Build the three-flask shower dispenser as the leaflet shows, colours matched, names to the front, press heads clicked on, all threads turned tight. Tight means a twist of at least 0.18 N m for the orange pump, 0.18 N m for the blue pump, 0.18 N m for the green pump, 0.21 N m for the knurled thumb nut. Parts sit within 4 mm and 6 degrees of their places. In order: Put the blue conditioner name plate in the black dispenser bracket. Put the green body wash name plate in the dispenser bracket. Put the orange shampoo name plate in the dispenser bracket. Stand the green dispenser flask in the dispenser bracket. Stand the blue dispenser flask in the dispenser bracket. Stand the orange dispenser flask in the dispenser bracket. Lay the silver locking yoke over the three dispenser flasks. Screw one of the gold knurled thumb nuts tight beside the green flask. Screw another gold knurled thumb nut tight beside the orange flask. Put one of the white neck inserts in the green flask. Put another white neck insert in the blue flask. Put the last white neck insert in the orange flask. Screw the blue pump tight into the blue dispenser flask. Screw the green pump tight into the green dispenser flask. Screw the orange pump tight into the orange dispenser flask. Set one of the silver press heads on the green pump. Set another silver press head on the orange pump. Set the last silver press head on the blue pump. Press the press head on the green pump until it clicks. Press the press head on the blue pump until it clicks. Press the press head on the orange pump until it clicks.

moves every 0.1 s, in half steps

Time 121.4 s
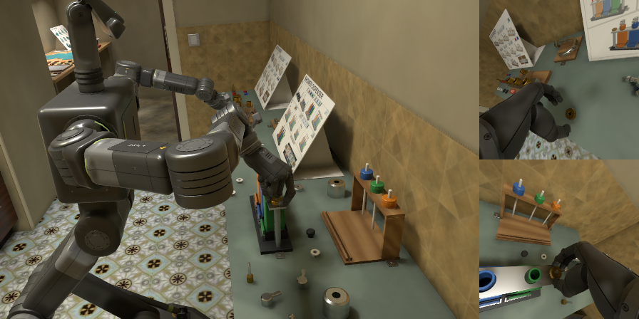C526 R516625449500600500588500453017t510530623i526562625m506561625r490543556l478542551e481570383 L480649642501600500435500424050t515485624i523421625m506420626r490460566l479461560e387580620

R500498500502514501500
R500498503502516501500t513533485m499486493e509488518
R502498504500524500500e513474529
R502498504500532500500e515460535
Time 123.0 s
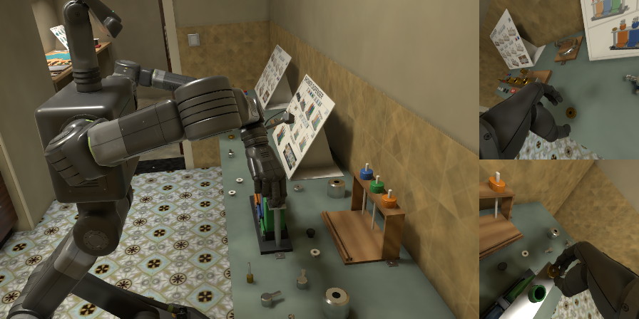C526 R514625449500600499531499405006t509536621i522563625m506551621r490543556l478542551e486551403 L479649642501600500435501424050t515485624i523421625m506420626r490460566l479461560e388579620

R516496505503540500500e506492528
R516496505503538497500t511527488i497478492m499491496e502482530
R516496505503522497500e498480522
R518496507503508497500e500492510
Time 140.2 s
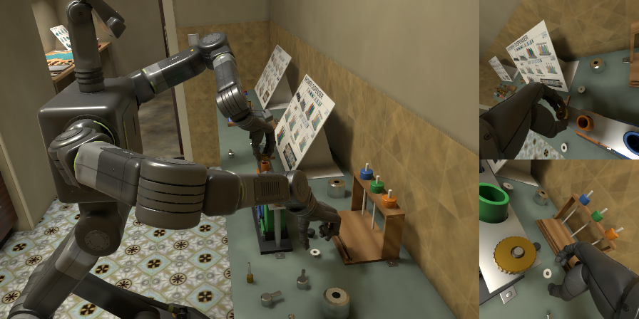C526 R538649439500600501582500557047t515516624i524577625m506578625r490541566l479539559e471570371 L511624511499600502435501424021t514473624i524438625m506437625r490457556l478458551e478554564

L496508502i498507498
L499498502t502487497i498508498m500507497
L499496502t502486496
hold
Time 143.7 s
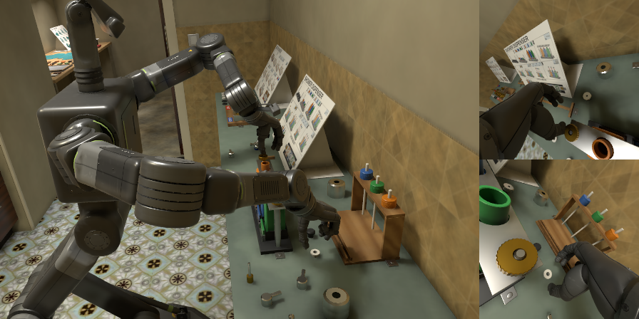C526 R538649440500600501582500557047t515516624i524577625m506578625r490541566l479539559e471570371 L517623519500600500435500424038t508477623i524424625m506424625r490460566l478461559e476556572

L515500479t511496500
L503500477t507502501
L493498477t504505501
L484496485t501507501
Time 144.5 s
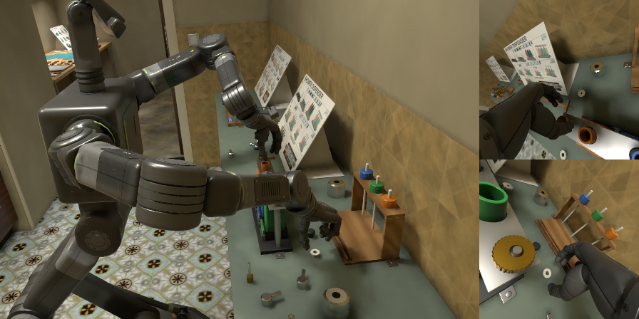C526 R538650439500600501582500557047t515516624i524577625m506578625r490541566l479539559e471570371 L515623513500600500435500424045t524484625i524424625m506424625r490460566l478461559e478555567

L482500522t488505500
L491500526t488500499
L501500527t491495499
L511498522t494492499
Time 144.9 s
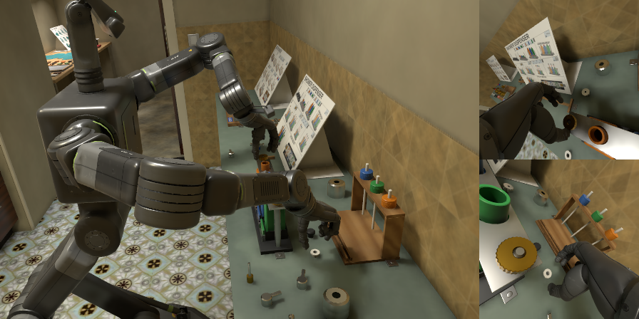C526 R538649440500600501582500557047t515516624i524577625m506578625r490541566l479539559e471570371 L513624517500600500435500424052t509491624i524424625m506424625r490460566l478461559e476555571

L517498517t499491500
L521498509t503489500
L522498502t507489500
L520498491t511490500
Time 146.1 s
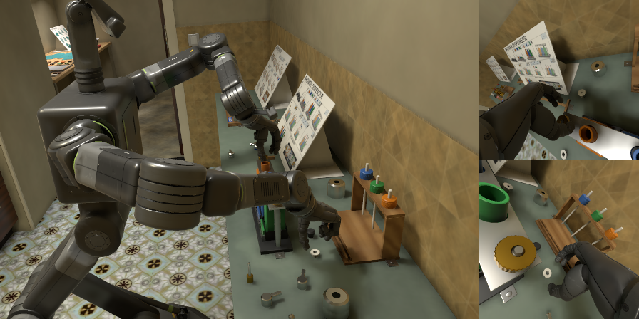C526 R538649439500600501582500557047t515516624i524577625m506578625r490541566l479539559e471570371 L514624513500600500435500424045t525484624i524424625m506424625r490460566l478461559e478555567

L486500520t492502500
L494498523t490498500
L501498524t490494500
L509498523t491490500
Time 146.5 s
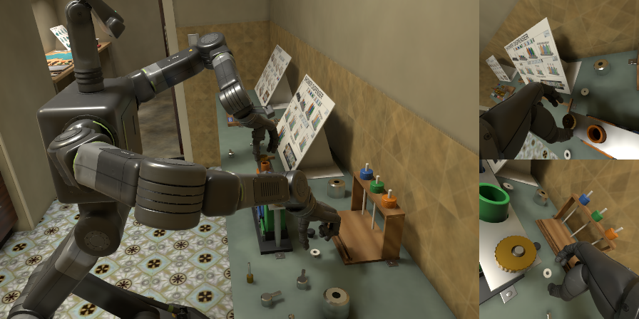C526 R538649439500600501582500557047t515516624i524577625m506578625r490541566l479539559e471570371 L513624517500600500435500424055t514493625i524424625m506424625r490460566l478461559e476555571

L516500521t494487499
L523500513t499485499
L526498503t504485499
L523498491t509487500
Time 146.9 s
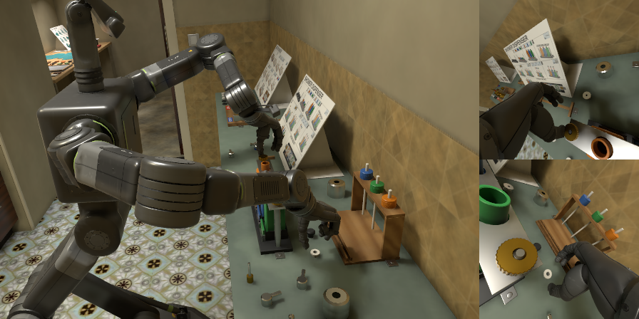C526 R538649440500600501582500557047t515516624i524577625m506578625r490541566l479539559e471570371 L516624519499600500435500424044t505482623i524424625m506424625r490460566l478461559e476556572

L518498481t511492501
L509498474t514497501
L497498472t512504502
L484500479t508508502
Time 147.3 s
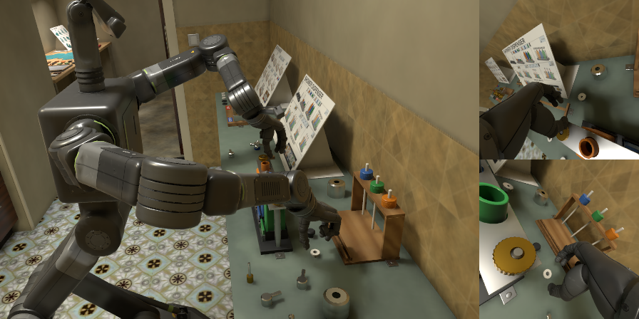C526 R538650440500600501582500557047t515516624i524577625m506578625r490541566l479539559e471570371 L519624514500600500435500424032t519470623i524424625m506424625r490460566l478461559e478556568

L476500488t504512502
L473500499t500513502
L474500507t496514501e495494509
L480500515t492512501e494494511
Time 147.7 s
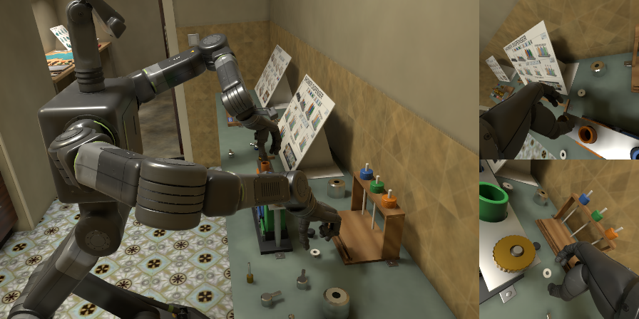C526 R538649439500600501582500557047t515516624i524577625m506578625r490541566l479539559e471570371 L514624513500600500435500424045t525484625i524424625m506424625r490460566l478461559e478556568

L485500521500500500500t490507500e493498515
L493500525t489502500e492500519
L501498524t489496499
L511498522t491492499
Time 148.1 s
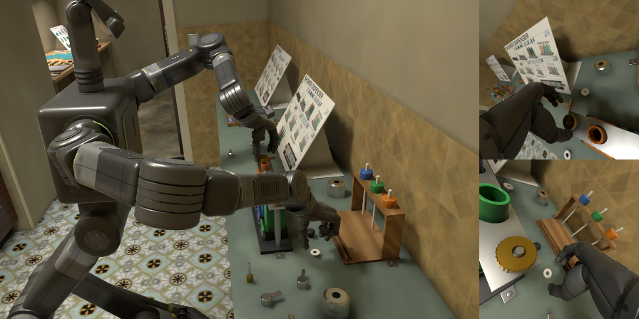C526 R538649439500600501582500557047t515516624i524577625m506578625r490541566l479539559e471570371 L513624517500600500435500424055t513494624i524424625m506424625r490460566l478461559e476555571

L516498518t495489499
L521498509t499486500
L524498502t504486500
L522498492t509486500
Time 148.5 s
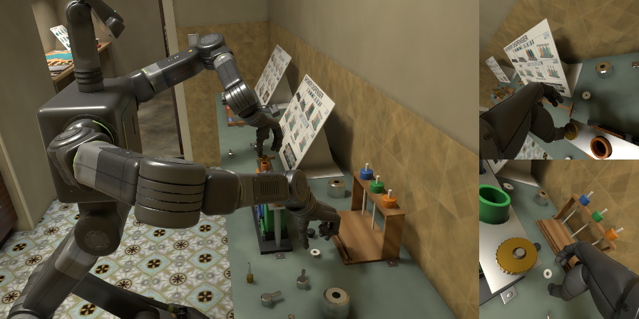C526 R538649440500600501582500557047t515516624i524577625m506578625r490541566l479539559e471570371 L517624519500600500435500424045t502484623i524424625m506424625r490460566l478461559e476556572

L518500484t512490500
L512498476t517493501
L504498470t520498502
L489500473t516506502
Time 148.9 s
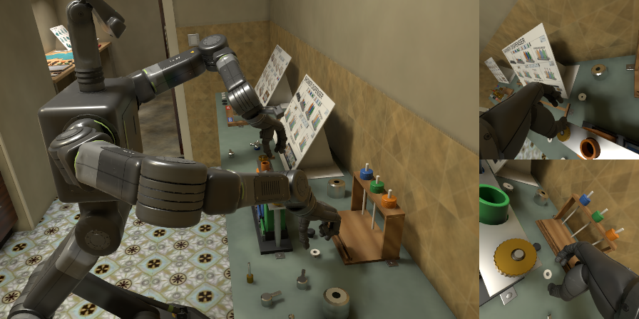C526 R538649440500600500582500557047t515516624i524577625m506578625r490541566l479539559e471570371 L519624515500600500435500424031t515469622i524424625m506424625r490460566l478461559e478556568

L477500484t509510502
L473498499t503511502
L475498508t499510501
L485498509t496508501
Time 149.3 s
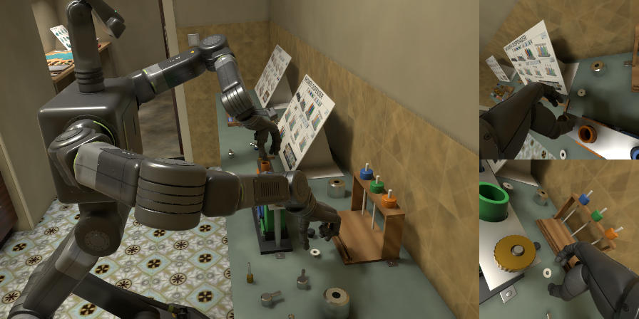C526 R538649439500600501582500557047t515516624i524577625m506578625r490541566l479539559e471570371 L514624513500600500435500424043t527482624i524424625m506424625r490460566l478461559e478556568

Lt494506501
L498498506t492503500
Lt491500500
Lt490497499
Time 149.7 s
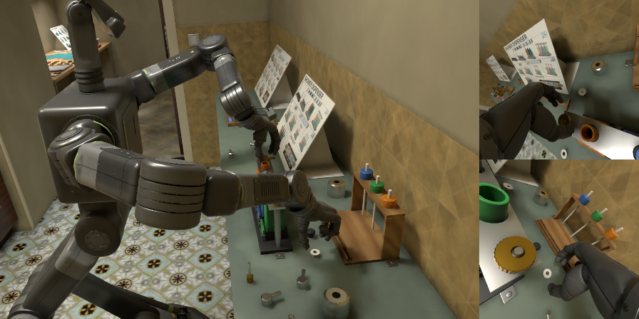C526 R538649439500600501582500557047t515516624i524577625m506578625r490541566l479539559e471570371 L514624514500600500435500424050t520489625i524424625m506424625r490460566l478461559e478556568

L495498509t490495499
L492498516t491493499e493492512
L494498523t493492499
L501498524t496490499
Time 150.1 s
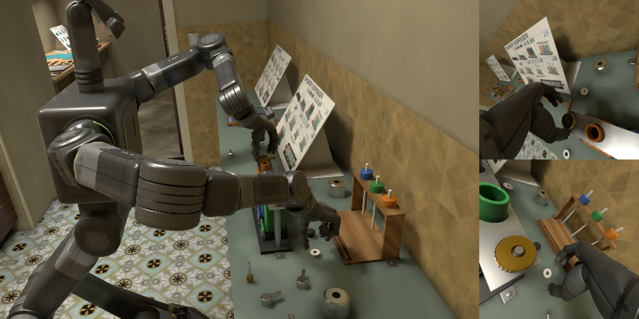C526 R538649439500600501582500557047t515516624i524577625m506578625r490541566l479539559e471570371 L513624516500600500435500424051t511489624i524424625m506424625r490460566l478461559e476555570

L511498522t500489500
L519498515t503490500
L521500506t506491500
L523500498t508493500
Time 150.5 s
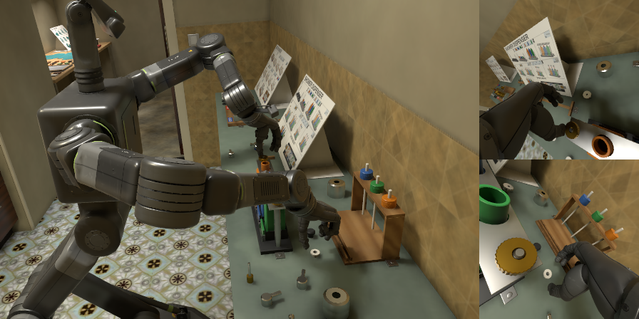C526 R538649440500600501582500557047t515516624i524577625m506578625r490541566l479539559e471570371 L515625519500600500435500424041t506480623i524424625m506424625r490460566l478461559e476556572

L520498488t510496500
L515498479t511500501
L505500475t510505501
L493500474t507508502
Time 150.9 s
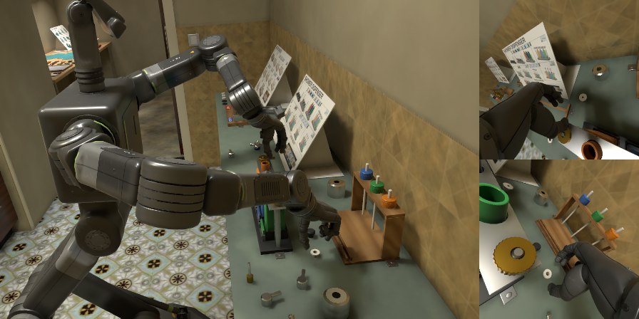C526 R538649440500600501582500557047t515516624i524577625m506578625r490541566l479539559e471570371 L519624516500600500435500424034t516472623i524424625m506424625r490460566l478461559e477556569

L484500479t504510502
L476500488t500511502
L474498500t497509501
L475498508t495509500
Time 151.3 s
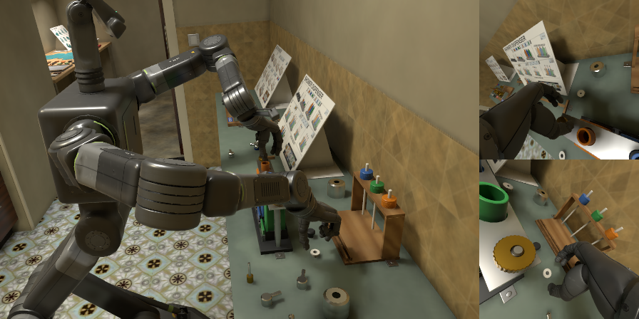C526 R538649439500600501582500557047t515516624i524577625m506578625r490541566l479539559e471570371 L516625513500600500435500424043t524482625i524424625m506424625r490460566l478461559e478556567

L480498522t492506500
L481500533t491502499e486490527
L477500528t490496499e488490521
L473498511t492491499
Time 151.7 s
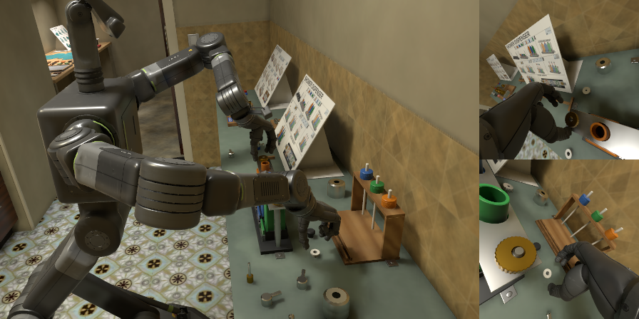C526 R538649440500600501582500557047t515516624i524577625m506578625r490541566l479539559e471570371 L511625518500600500435500424049t514488624i524424625m506424625r490460566l478461559e476555572

L481498479t497493500
L497498453t501496500
L523498459t503498500
L542498483
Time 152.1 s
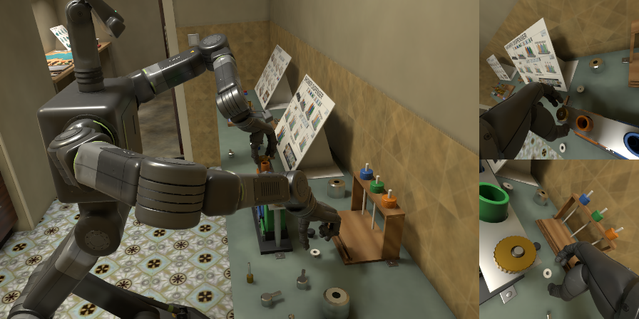C526 R538650439500600501582500557047t515516624i524577625m506578625r490541566l479539559e471570371 L513625510500600500435500424044t514483624i524424625m506424625r490460566l478461559e478555566

L537498515
L521498538
L497498544
L476498542t497493500
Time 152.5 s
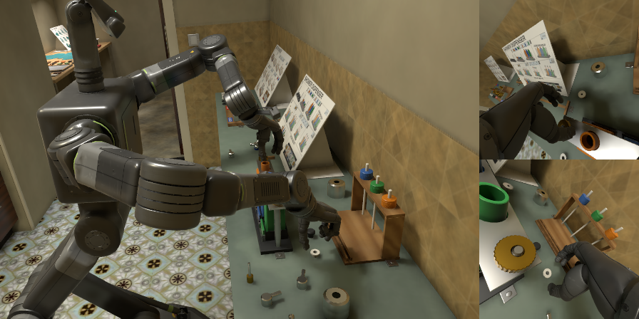C526 R538649439500600501582500557047t515516624i524577625m506578625r490541566l479539559e471570371 L516625515500600499435499424055t524494624i524424625m506424625r490460566l478461559e477556569

L460500530t492487500e487490523
L456500513t489482500
L471498482t491480499
L492498452t498493499
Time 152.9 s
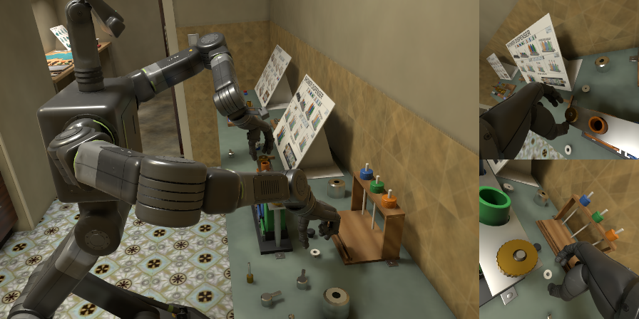C526 R538649440500600500582500557047t515516624i524577625m506578625r490541566l479539559e471570371 L509625515500600499435500424039t513478624i524424625m506424625r490460566l478461559e476555570

L521498458t501502500
L541498482t502505500
L537498515
L521498538
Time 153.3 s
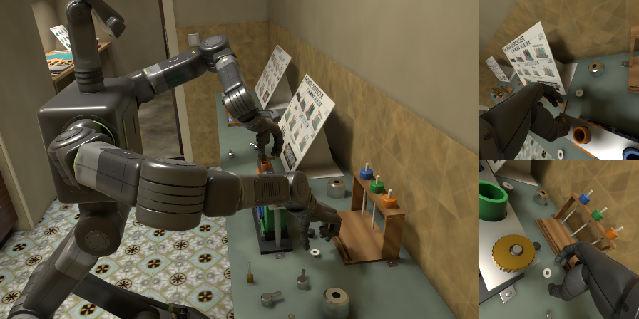C526 R538650439500600501582500557047t515516624i524577625m506578625r490541566l479539559e471570371 L516625512500600500435500424047t515486624i524424625m506424625r490460566l478461559e479556566

L496498546
L476498542t498493500e483492533
L462498528t493487500e487490523
L456498513t489483500e494492508
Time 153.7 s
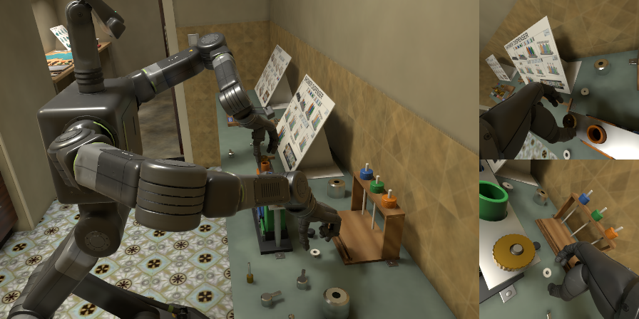C526 R538650439500600501582500557047t515516624i524577625m506578625r490541566l479539559e471570371 L513625516500600499435500424056t522495624i524424625m506424625r490460566l478461559e476555571

L469500485t489480499
L493498455t496491499
L520500457t500501500
L541498482t503505500
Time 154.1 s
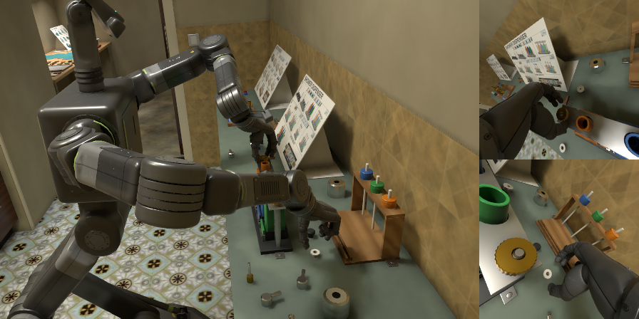C526 R538649439500600501582500557047t515516624i524577625m506578625r490541566l479539559e471570371 L512625510500600500435500424040t513479624i524424625m506424625r490460566l478461559e478556565

L537498515
L521498538
L496498546
L476498542t497494500
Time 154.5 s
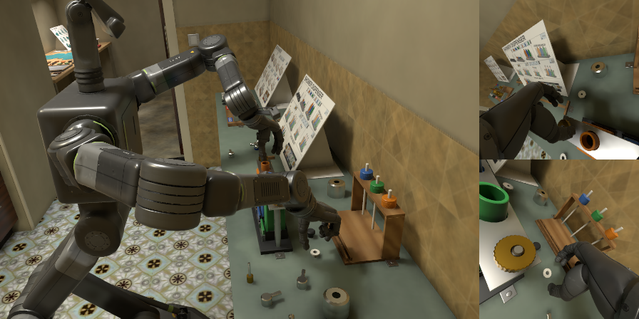C526 R538649439500600501582500557047t515516624i524577625m506578625r490541566l479539559e471570371 L516625515500600499435499424053t523492624i524424625m506424625r490460566l478461559e477556569

L460498530t491489500e487490523
L453498513t488486500e492488509
L468498492t485483500e504494485
L492498468t492488499
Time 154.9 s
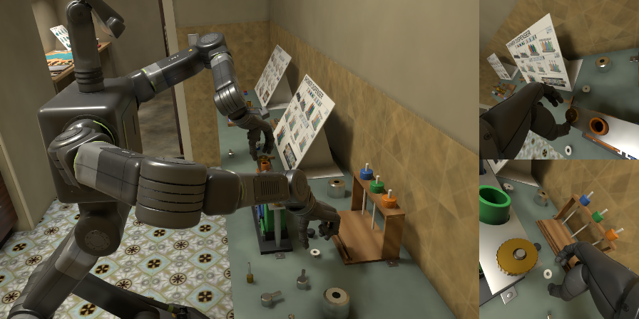C526 R538649440500600500582500557047t515516624i524577625m506578625r490541566l479539559e471570371 L509625516500600500436500424041t515480624i524424625m506424625r490460566l478461559e476555571

L505500463t498499500
L504498473t500504500
L500498487t503505500
hold
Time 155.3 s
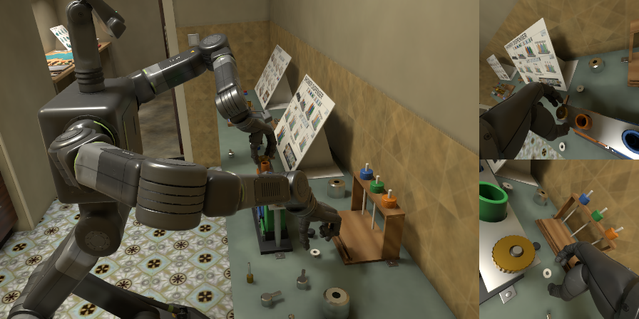C526 R538650439500600501582500557047t515516624i524577625m506578625r490541566l479539559e471570371 L511625510500600500435500424043t515482624i524424625m506424625r490460566l478461559e478555565

Lt501501500
hold
Lt500498500i500502500m500502500
Lt500495500i500505500m500504500
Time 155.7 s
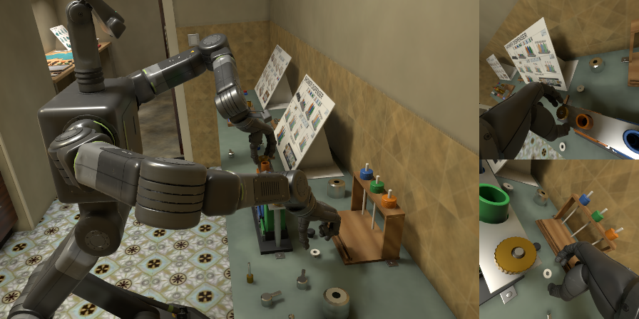C526 R538649439500600501582500557047t515516624i524577625m506578625r490541566l479539559e471570371 L510625510500600500435500424042t515482624i524425625m506425625r490460566l478461559e478555565

Lm500504500
Lt500496500i500505500m500504500
Lt500496500i500505500m500504500
Lm500504500
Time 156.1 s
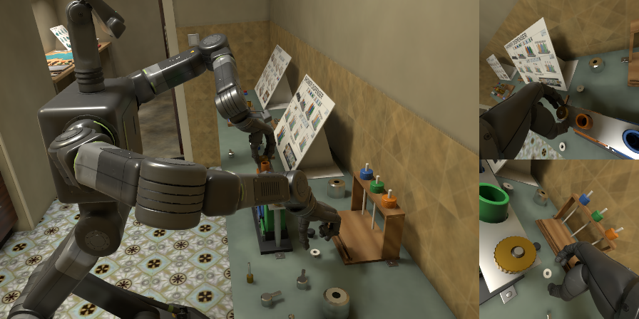C526 R538649439500600501582500557047t515516624i524577625m506578625r490541566l479539559e471570371 L510625510500600500435500424033t515477624i524431625m506429625r490460566l478461559e478555565

Lt500496500i500505500m500504500
Lt500496500i500505500m500504500
Lt500496500i500502500m500504500
Lt500496500i500499500m500504500
Lt500499500m500504500
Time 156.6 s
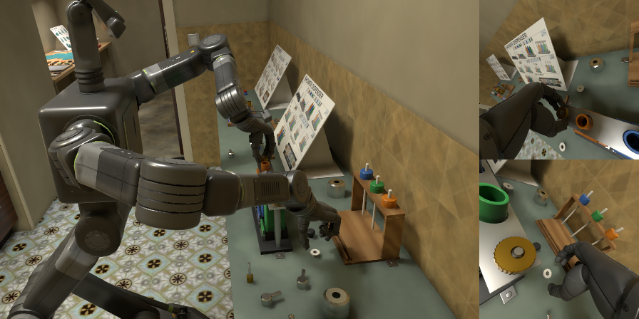C526 R538649439500600501582500557047t515516624i524577625m506578625r490541566l479539559e471570371 L510625510500600500435500424024t515473624i524433626m506435625r490460566l478461559e478555565

Lt500496499i499504499m500502499
Lt501483495i498511498m500508497r500500498l501500498
Lt502478493i498513497m500510496r500500497
Lt502477492i498512496m500511495l501500497
Lt503476491i498513495r500500497
Lt503476491m499511495r500500497l500500498
Lt503475491i498514496m499512495l500500498
Lr500500497l500500498
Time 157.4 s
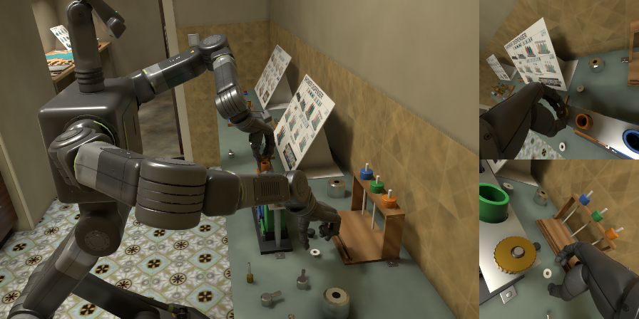C526 R538649439500600501582500557047t515516624i524577625m506578625r490541566l479539559e471570371 L510625510500600500435500424020t515470624i524435625m506436625r490460561l479460556e478555565

Lt504473489i498515495m500513494l500499498
Lt504472489r500499497l500499498
Li497516495l500499498
Lt505469486i497517494m500515493l500499498
Lt505468486m500516493r499499498
Li497518494l500499499
Lr499499499
hold
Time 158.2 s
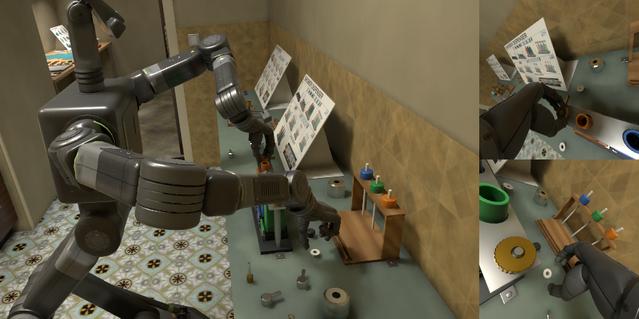C526 R538649439500600501582500557047t515516624i524577625m506578625r490541566l479539559e471570371 L510625510500600500435500424019t515470624i525436625m507436625r490458556l478458551e478555565

L499498502500502500500
L499498502500514500500
L499498502500530500500
L499498502500538500500
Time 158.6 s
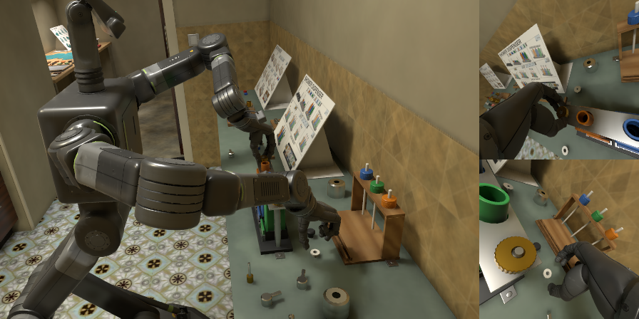C526 R538649439500600501582500557047t515516624i524577625m506578625r490541566l479539559e471570371 L510625510500600500427500432019t516470624i524436626m507437625r490458556l478458551e477555568

L499498502498538499500
L500498500498540499500e483494533
L500498500500540500500
L498496499500540500500t498467485i497518493m499512494r500499500
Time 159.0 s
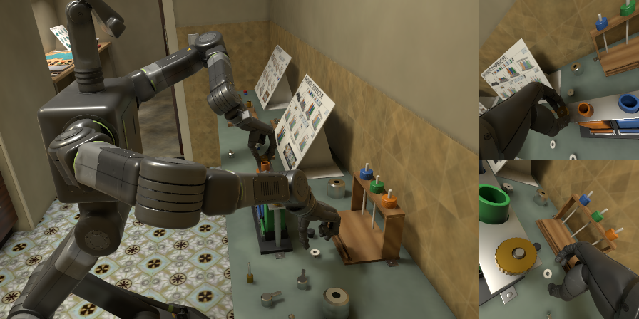C526 R538649440500600501582500557047t515516624i524577625m506578625r490541566l479539559e471570371 L510625511500600500409500459018t522470624i524435626m506439624r490458556l478458551e474555574

L500496497500540500500
L500498497500540500500t495468486
L498496499498540499500
L498496499498532499500
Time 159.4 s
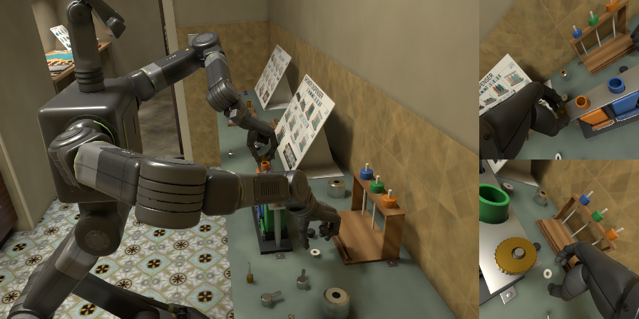C526 R538649440500600501582500557047t515516624i524577625m506578625r490541566l479539559e471570371 L511625511500600500401500483017t522469624i523435625m505439624r490457556l478458551e471556582

L498498499500520500500t493468486m501511495
L498496499500516500500
L498496499499514502500e491496511
L498498499499514502500t491468486
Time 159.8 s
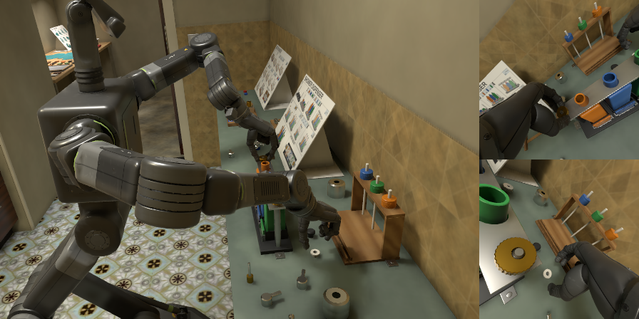C526 R538649440500600501582500557047t515516624i524577625m506578625r490541566l479539559e471570371 L511625511499600500400499496017t522469624i523435625m505439624r490457556l478458551e469556585

L497498497500514500500
L497496497498516499500t490468485
L497496497498516499500
L497498500500498500500t489468485
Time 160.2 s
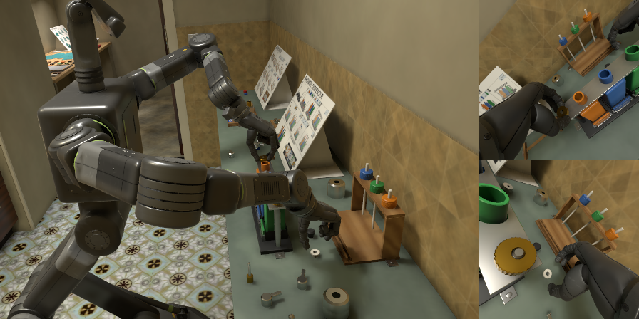C526 R538649440500600501582500557047t515516624i524577625m506578625r490541566l479539559e471570371 L511625511500600500400500505017t522469624i523435625m505439624r490457556l478458551e467557587

hold
Lt488468485
hold
Lt488469485
Lt494476491i499514495m500509496
Lt496491498i500505499m500503499
Lt501500500i500499500m500499500
